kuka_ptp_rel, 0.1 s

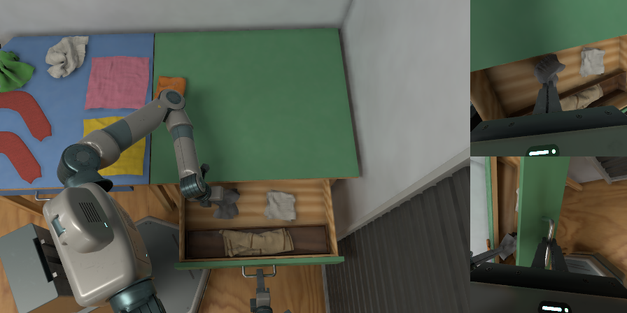R joints -13 54 -11 116 87 -47 34, 440 -268 727, 34 71 -61, -26 -56 -79, 12. L joints 58 27 -89 135 41 -96 162, 430 38 793, 30 -15 -94, 81 -48 34, 2. Torso joints 685. Base. Camera 298 -313 2357, 16 30 -94, 88 -47 1

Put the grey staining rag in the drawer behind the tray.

R: GRIP(5.9)
L: GRIP(2.2)
